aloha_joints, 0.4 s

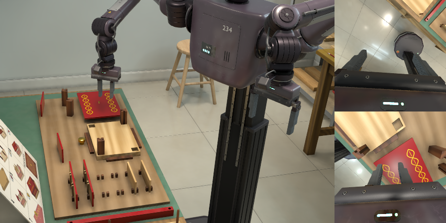R joints 76 115 -104 124 -64 -9 -114, 220 -462 137, 0 0 -100, 51 -86 0, 36. L joints 6 136 6 122 -71 44 129, 360 363 425, 0 0 -100, 0 -100 0, 110. Torso joints 841. Base. Camera 1466 938 1103, -67 -57 -48, -67 74 6
[0.104, 2.373, 0.096, 2.122, -1.244, 0.774, 2.251, 1.00, 1.322, 2.006, -1.808, 2.173, -1.120, -0.165, -1.989, 0.33, 0.841, 0.000, 0.000, 0.000]

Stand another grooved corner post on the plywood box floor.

[0.107, 2.375, 0.097, 2.121, -1.247, 0.779, 2.249, 1.00, 1.380, 1.943, -1.783, 1.803, -1.169, -0.023, -1.570, 0.33, 0.839, 0.000, 0.000, 0.000]
